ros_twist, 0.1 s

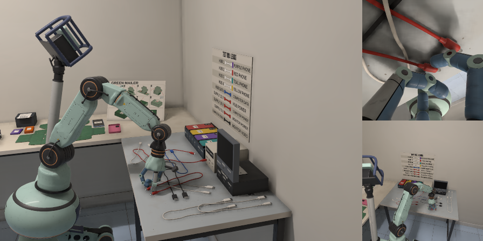R 375 -250 0, -23 -9 -97, -88 -40 24, 31, tips 0 28 102, 19 11 133, -18 11 133. Base. Camera 209 -1529 710, 22 93 -30, 97 -24 -2

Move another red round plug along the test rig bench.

twist: {linear: {x: -0.002, y: 0.000, z: -0.014}, angular: {x: 0.00, y: 0.00, z: 0.00}}
gripper: {position: 0.031}
thumb: {thumb_x: 0.000, thumb_y: 0.000, thumb_z: 0.000}
index: {index_x: 0.000, index_y: 0.000, index_z: 0.000}
middle: {middle_x: 0.000, middle_y: 0.000, middle_z: 0.000}
cmd_vel: {linear: {x: 0.000, y: 0.000}, angular: {z: 0.00}}
